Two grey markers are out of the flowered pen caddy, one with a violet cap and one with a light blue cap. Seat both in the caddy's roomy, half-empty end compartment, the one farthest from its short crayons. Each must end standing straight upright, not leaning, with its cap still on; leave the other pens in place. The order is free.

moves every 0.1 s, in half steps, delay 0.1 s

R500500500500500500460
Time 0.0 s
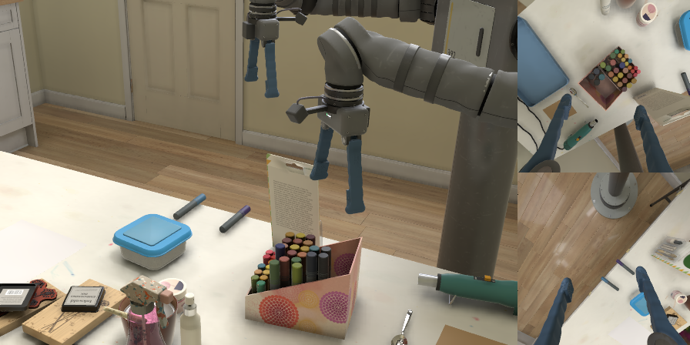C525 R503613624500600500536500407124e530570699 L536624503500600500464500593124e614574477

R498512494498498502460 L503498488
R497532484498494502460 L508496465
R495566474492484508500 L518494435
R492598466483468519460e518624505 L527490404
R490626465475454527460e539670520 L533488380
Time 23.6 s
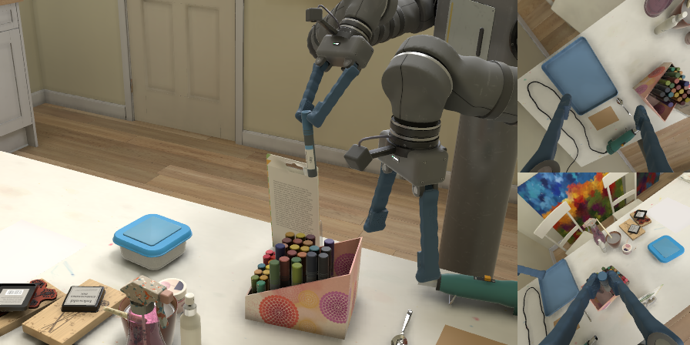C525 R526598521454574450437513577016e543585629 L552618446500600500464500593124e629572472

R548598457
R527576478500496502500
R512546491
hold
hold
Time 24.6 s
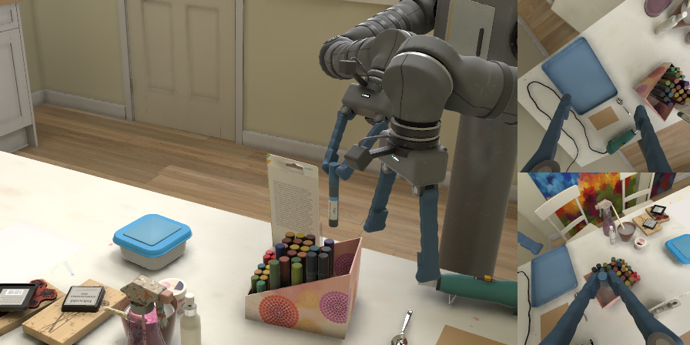C525 R536618511454573449430506571016e549593623 L552618446500600500464500593124e629572472

R506598498
R506610498
R506614500
R506606500
R506594500
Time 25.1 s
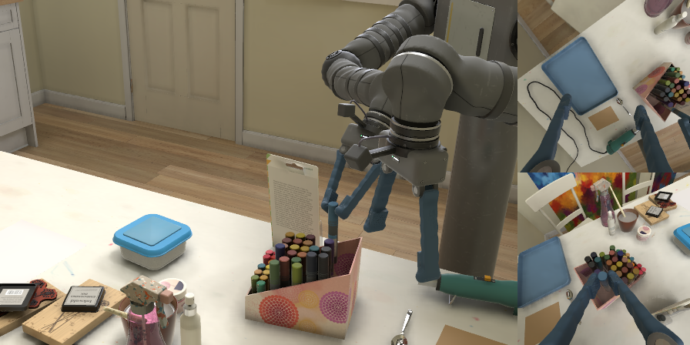C525 R537639511454573449430506571016e551602626 L552618446500600500464500593124e629572472

R506574500
R504552500
R502528500
hold
R500506500
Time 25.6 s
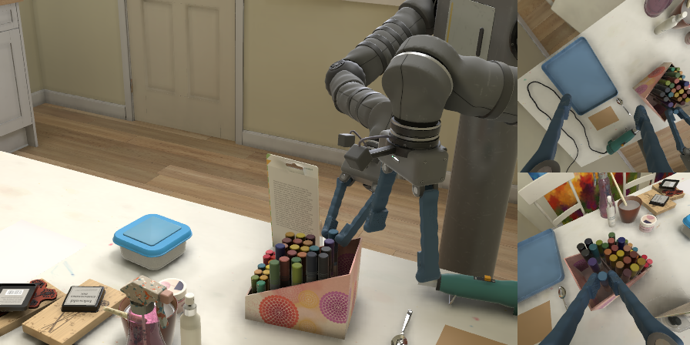C525 R538651511454572449430506571016e554608627 L552618446500600500464500593124e629572472

hold
hold
R500500500500500500500
hold
hold
hold
R500500500500500500520
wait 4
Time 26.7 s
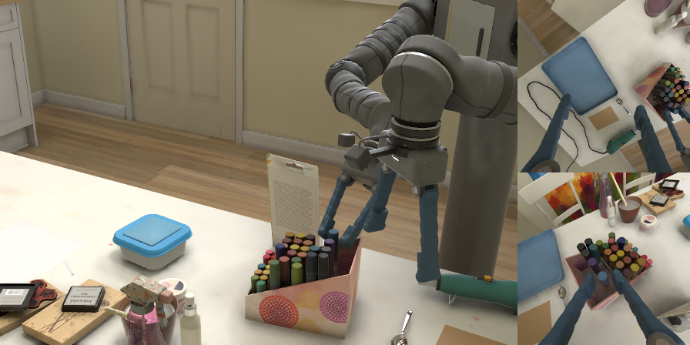C525 R538651511454572449430506571034e554608627 L552618446500600500464500593124e629572472

R502486504
R506468508
R511438513
R515410517502500500500
R517390519
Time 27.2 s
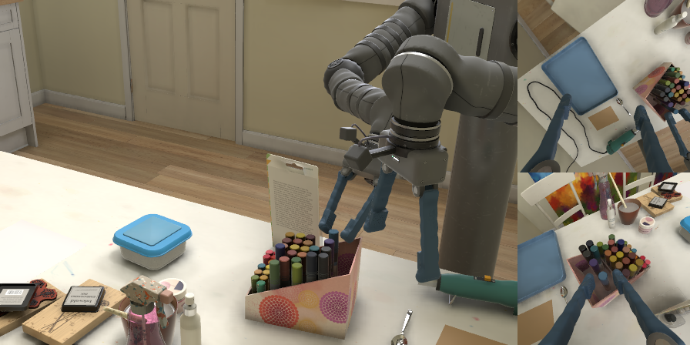C525 R539647512454572448430506571037e553607627 L552618446500600500464500593124e629572472

R519382521
R519396519
R515416515
R511446509
hold
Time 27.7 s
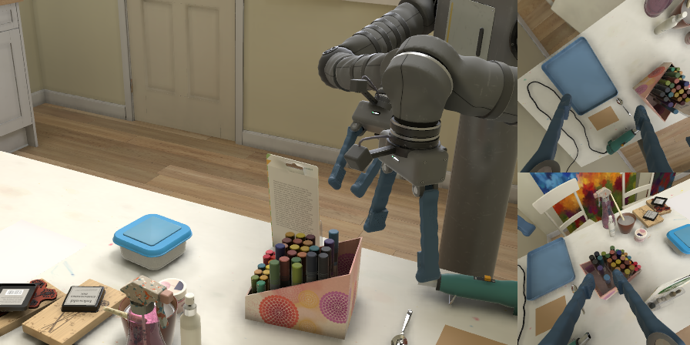C525 R542625516454573449430506571037e549599627 L552618446500600500464500593124e629572472

R502490502
hold
hold
hold
hold
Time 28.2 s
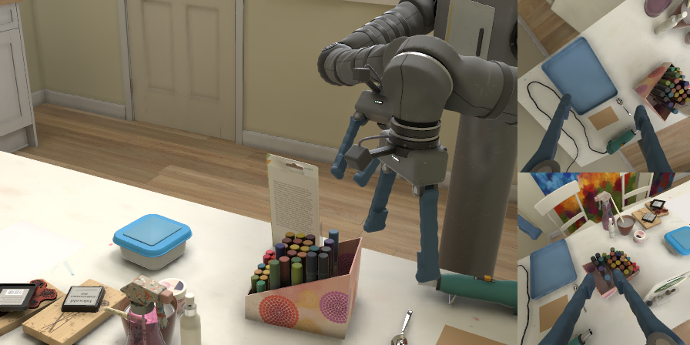C525 R543622517454573449430505571037e549597627 L552618446500600500464500593124e629572472

hold
hold
hold
hold
hold
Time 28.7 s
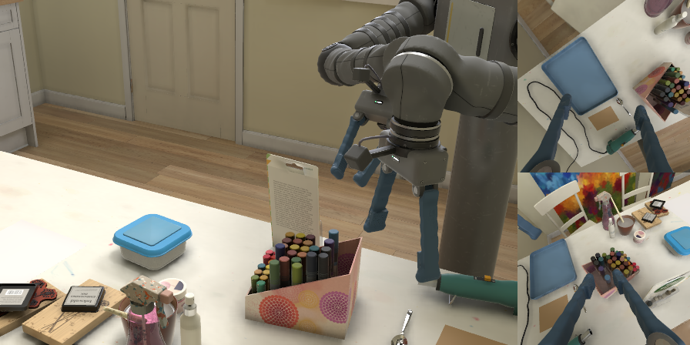C525 R543622517454573449430505571037e549597627 L552618446500600500464500593124e629572472

done
